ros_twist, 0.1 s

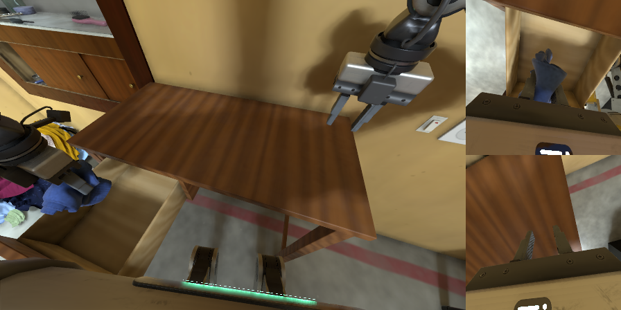R 410 -200 881, 10 -3 -99, -34 -94 0, 39. L 246 377 775, -1 0 -100, -22 -98 0, 26. Base. Camera 116 9 1095, 63 7 -77, 11 -99 0

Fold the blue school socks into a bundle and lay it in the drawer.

right_twist: {linear: {x: 0.000, y: 0.000, z: 0.000}, angular: {x: 0.00, y: 0.00, z: 0.00}}
right_gripper: {position: 0.039}
left_twist: {linear: {x: -0.010, y: 0.021, z: -0.223}, angular: {x: 0.00, y: 0.00, z: 0.00}}
left_gripper: {position: 0.024}
cmd_vel: {linear: {x: 0.000, y: 0.000}, angular: {z: 0.00}}
